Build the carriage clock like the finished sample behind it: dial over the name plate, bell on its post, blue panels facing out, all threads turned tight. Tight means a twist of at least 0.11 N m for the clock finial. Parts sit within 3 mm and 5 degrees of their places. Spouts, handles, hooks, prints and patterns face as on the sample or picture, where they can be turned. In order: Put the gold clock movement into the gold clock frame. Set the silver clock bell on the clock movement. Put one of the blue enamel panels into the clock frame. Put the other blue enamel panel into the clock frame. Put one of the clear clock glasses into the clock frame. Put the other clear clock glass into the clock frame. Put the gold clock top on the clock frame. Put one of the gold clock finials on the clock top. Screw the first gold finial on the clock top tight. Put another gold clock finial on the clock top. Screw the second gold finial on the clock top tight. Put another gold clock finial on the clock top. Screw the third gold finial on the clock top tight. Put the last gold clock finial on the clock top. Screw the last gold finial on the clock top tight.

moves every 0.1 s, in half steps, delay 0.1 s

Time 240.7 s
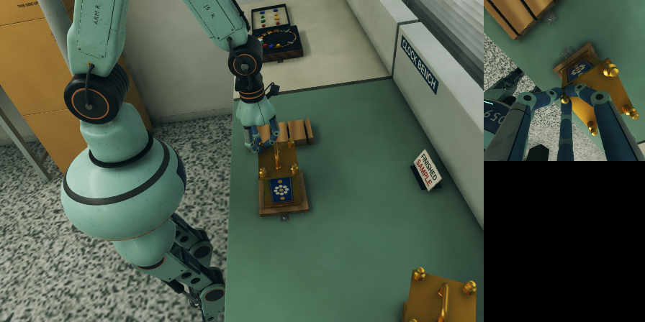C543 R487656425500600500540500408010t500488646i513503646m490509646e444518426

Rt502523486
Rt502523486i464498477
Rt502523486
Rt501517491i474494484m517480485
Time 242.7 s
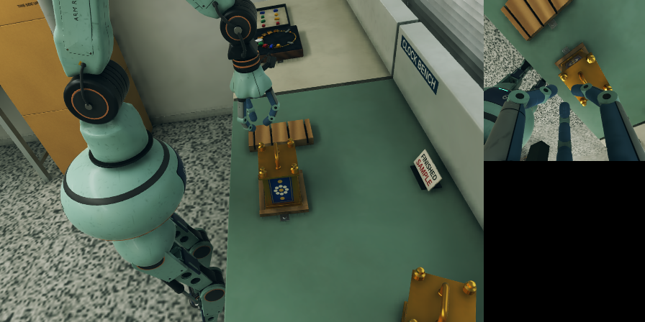C543 R487632424501600500540500408027t500479646i518510646m482511646e423509426

R502476499
R502486499
hold
hold
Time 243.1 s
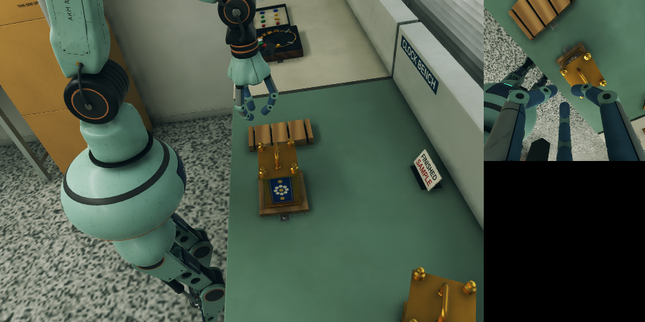C543 R487627424500600500540500409027t500479646i518510646m482511646e421509426

hold
hold
hold
hold
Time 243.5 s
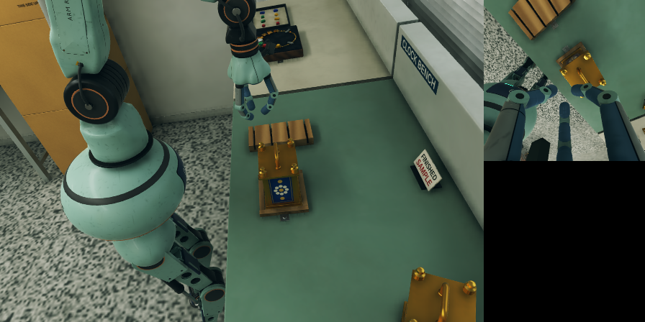C543 R487627424500600500540500408027t500479646i518510646m482511646e421509426

hold
hold
hold
hold
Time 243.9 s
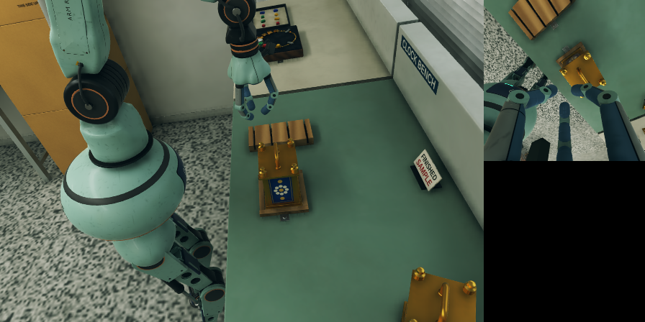C543 R487627424500600500540500408027t500479646i518510646m482511646e421509426

done
